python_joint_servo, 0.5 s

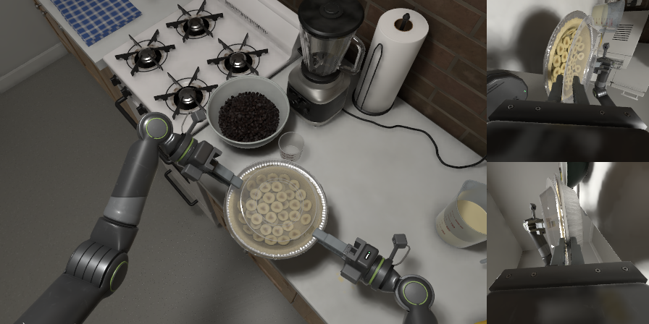R joints -2 39 100 116 -53 13, 496 -268 1046, 53 84 -13, -7 -11 -99, 9. L joints 55 -5 55 60 -103 11, 593 -78 1093, -29 -77 -57, -22 -53 82, 17. Torso joints 833. Camera 274 -172 1836, 45 9 -89, 7 -100 -7
right.servo_j([-0.029, 0.684, 1.737, 2.025, -0.931, 0.219])
right.gripper.move(0.009)
left.servo_j([0.965, -0.086, 0.959, 1.050, -1.800, 0.195])
left.gripper.move(0.017)
torso.move(0.833)

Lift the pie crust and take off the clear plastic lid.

right.servo_j([-0.021, 0.673, 1.739, 2.013, -0.936, 0.223])
right.gripper.move(0.000)
left.servo_j([0.960, -0.037, 0.761, 1.372, -1.732, 0.045])
left.gripper.move(0.012)
